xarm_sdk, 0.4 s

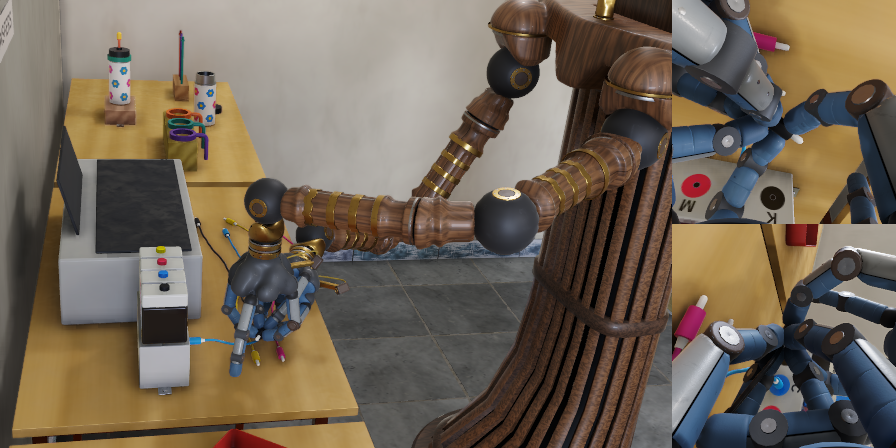R 798 191 77, 57 77 -28, 68 -26 68, 4, tips 0 -12 179, 11 0 179, 0 12 180, -13 0 179. L 817 218 69, 0 0 -100, -81 59 0, 8, tips 0 14 163, 115 0 177, -1 -14 163, -116 0 177. Base. Camera 1213 1594 959, -33 -85 -41, -94 32 9
right.set_servo_cartesian([797.5, 190.6, 77.1, 111.9, -42.6, 128.4])
right.set_gripper_position(15)
right.move_thumb(0.0, -11.6, 179.1)
right.move_index(10.6, -0.1, 178.7)
right.move_middle(0.0, 11.6, 180.2)
right.move_ring(-12.8, 0.4, 179.3)
left.set_servo_cartesian([816.7, 218.4, 68.9, 179.9, -0.3, -126.1])
left.set_gripper_position(36)
left.move_thumb(0.0, 14.1, 162.9)
left.move_index(115.2, -0.1, 176.8)
left.move_middle(-0.7, -13.7, 163.3)
left.move_ring(-115.8, 0.0, 177.3)
base.move(0.0, 0.0, 0.0)

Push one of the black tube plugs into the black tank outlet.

right.set_servo_cartesian([797.6, 191.1, 76.2, 112.1, -42.6, 128.3])
right.set_gripper_position(0)
right.move_thumb(0.0, -3.4, 175.3)
right.move_index(-0.6, -0.1, 172.9)
right.move_middle(0.0, -2.6, 173.2)
right.move_ring(-0.9, -0.4, 173.4)
left.set_servo_cartesian([817.0, 219.2, 70.4, 179.9, -0.3, -126.1])
left.set_gripper_position(35)
left.move_thumb(0.0, 15.2, 163.0)
left.move_index(116.2, -0.1, 176.9)
left.move_middle(-0.7, -14.7, 163.3)
left.move_ring(-115.7, 0.0, 177.4)
base.move(0.2, 0.0, 0.0)
